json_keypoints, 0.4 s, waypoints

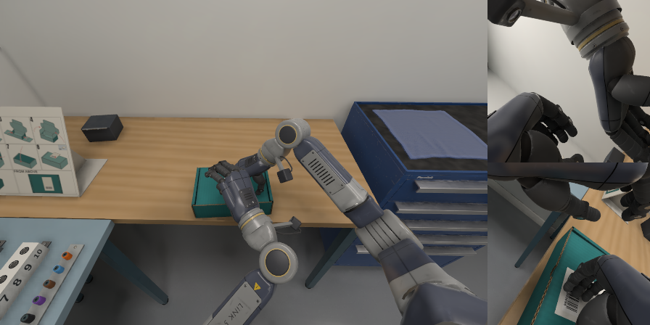R 490 -14 86, 0 -4 -100, 2 100 -4, 47, tips 15 15 124, 21 77 125, 4 77 125, -12 79 122, -27 80 109. L 451 57 191, 62 65 -43, -56 -1 -83, 22, tips 15 -28 124, 21 -65 125, 4 -65 125, -12 -66 122, -28 -67 109. Base. Camera 113 -1 582, 71 0 -70, -1 -100 0
{"right": {"points": [489.5, -9.5, 206.0, 489.1, -47.8, 87.5, 490.7, 18.9, 84.7], "thumb": [14.9, 15.5, 123.9], "index": [20.6, 77.2, 125.2], "middle": [4.5, 77.2, 124.7], "ring": [-12.5, 78.6, 121.7], "little": [-27.5, 80.4, 109.4]}, "left": {"points": [375.7, -21.4, 242.5, 438.8, 56.5, 173.3, 462.6, 56.8, 208.1], "thumb": [14.6, -28.1, 124.1], "index": [20.9, -65.1, 125.5], "middle": [4.0, -65.3, 125.3], "ring": [-12.2, -65.5, 121.9], "little": [-27.8, -67.4, 109.5]}, "base": [0.0, 0.0, 0.000]}

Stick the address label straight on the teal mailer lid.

{"right": {"points": [490.9, -9.1, 213.1, 490.6, -49.4, 95.1, 491.5, 18.1, 91.4], "thumb": [15.0, 15.4, 123.9], "index": [20.8, 77.6, 125.4], "middle": [3.6, 77.9, 125.2], "ring": [-12.5, 78.5, 121.7], "little": [-27.5, 80.7, 109.4]}, "left": {"points": [374.3, -2.5, 242.8, 431.8, 75.4, 165.5, 466.6, 75.8, 216.5], "thumb": [14.6, -15.1, 124.1], "index": [20.9, -78.1, 125.5], "middle": [4.0, -78.3, 125.3], "ring": [-12.2, -78.5, 121.9], "little": [-27.8, -80.4, 109.5]}, "base": [0.1, 0.0, 0.000]}
